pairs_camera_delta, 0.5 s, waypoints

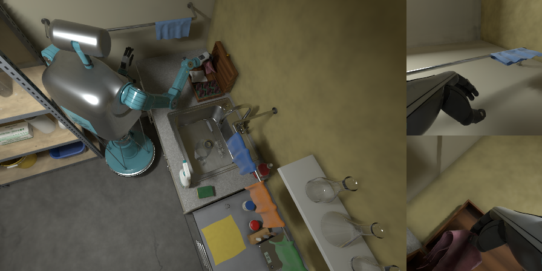R 43 -554 1467, 42 -5 90, 70 -62 -36, 0, tips 15 45 122, 20 58 126, 3 54 124. L -488 -565 1366, 24 -82 52, -18 49 86, 33, tips 15 -23 124, 21 -71 125, 4 -71 125. Base. Camera 1278, 15 -39 -91

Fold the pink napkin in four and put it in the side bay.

R: position x=-37 y=+6 z=-25 rotation rx=-6.7 ry=-11.1 rz=+4.9 thumb thumb_x=+3 thumb_y=+20 thumb_z=-10 index index_x=+0 index_y=-19 index_z=-9 middle middle_x=+1 middle_y=-7 middle_z=-3 | L: position x=+0 y=+0 z=+0 grip=-1 thumb thumb_x=+0 thumb_y=+0 thumb_z=+0 index index_x=+0 index_y=+0 index_z=+0 middle middle_x=+0 middle_y=+0 middle_z=+0 | base forward=+0 left=+0 turn_left=+0.0
